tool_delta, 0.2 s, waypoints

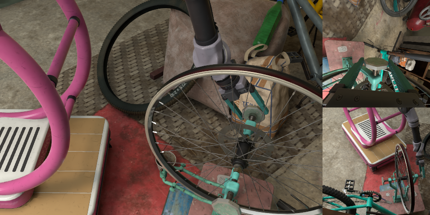R 291 715 688, 61 78 -18, 72 -63 -30, 73. Camera 1203, 0 71 71, 100 0 0

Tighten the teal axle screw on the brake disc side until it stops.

R498499501482500499485
